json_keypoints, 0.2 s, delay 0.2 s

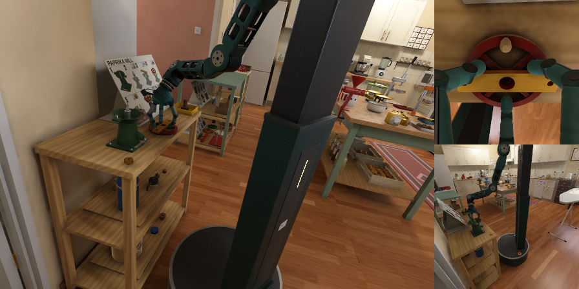R 452 112 34, 0 0 -100, 7 -100 0, 64, tips 0 -41 152, 35 20 152, -35 20 152. Base. Camera -400 632 438, 62 -66 -43, -67 -73 15
{"arm": {"points": [452.0, 111.4, 153.8, 448.6, 153.8, 33.9, 454.8, 69.5, 33.7], "thumb": [0.0, -40.5, 152.2], "index": [35.0, 20.2, 152.4], "middle": [-35.3, 20.4, 152.4]}, "base": [0.0, 0.0, 0.000]}

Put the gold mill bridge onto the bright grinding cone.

{"arm": {"points": [451.1, 111.3, 147.0, 448.3, 153.7, 27.2, 454.6, 69.7, 26.9], "thumb": [0.0, -40.6, 152.2], "index": [35.1, 20.2, 152.3], "middle": [-35.4, 20.4, 152.3]}, "base": [0.1, 0.0, 0.000]}
